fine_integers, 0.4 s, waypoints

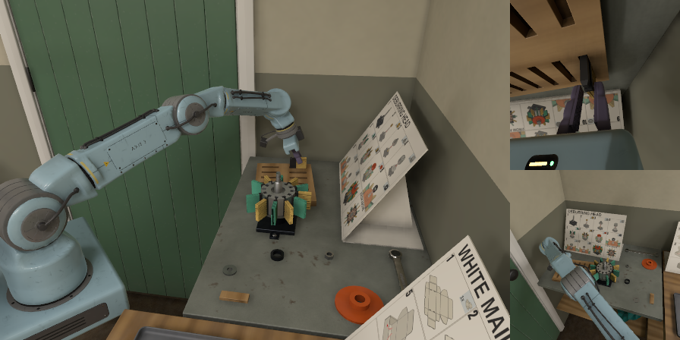R 830 69 55, 31 -26 -91, 64 77 0, 18. Camera 63 -749 606, 52 71 -47, 81 -59 -1
83013,6860,5450,9306,25789,-1986,1777

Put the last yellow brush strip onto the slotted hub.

83027,6880,5340,9298,25787,-1984,66
